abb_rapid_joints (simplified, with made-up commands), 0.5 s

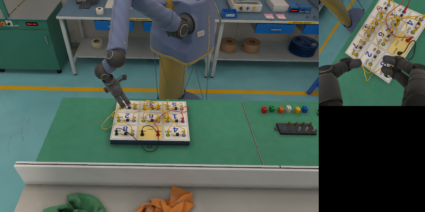R joints 6 133 -54 85 -63 68 84, 277 -917 236, -3 39 -92, 95 -28 -15, 50, tips 0 -37 160, 15 36 161, -15 35 162. Torso joints 553. Base. Camera 1166 -1551 1194, -50 53 -68, 71 70 2
MoveAbsJ [6.3,132.7,-54.0,84.6,-63.4,67.6,83.8], v10, fine, tool0;
g_MoveTo 49.6;
Set_thumb [0.0,-36.7,160.0];
Set_index [15.2,35.6,161.1];
Set_middle [-15.2,35.3,161.6];
Set_torso [553.3];
Set_base [0.0,0.0,0.0];

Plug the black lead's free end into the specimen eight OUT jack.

MoveAbsJ [18.5,137.8,-54.5,99.4,-65.0,62.0,91.3], v200, fine, tool0;
g_MoveTo 49.8;
Set_thumb [0.0,-36.9,159.6];
Set_index [15.2,35.9,161.2];
Set_middle [-15.2,35.0,161.7];
Set_torso [554.1];
